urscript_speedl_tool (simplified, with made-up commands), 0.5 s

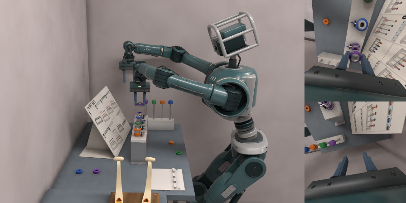R -131 477 1962, 1 100 -1, -100 1 1, 45. L -59 557 1763, 0 100 1, -100 0 0, 35. Base. Camera 1525, 1 29 96, 100 -2 0

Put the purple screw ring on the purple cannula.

right: speedl(in_tool([0.000, 0.000, 0.000, 0.00, 0.00, 0.00]), a=5)
right: rq_move(151)
left: speedl(in_tool([0.003, 0.000, 0.031, 0.00, 0.00, 0.00]), a=5)
left: rq_move(202)
set_base([0.000, 0.000, 0.000])
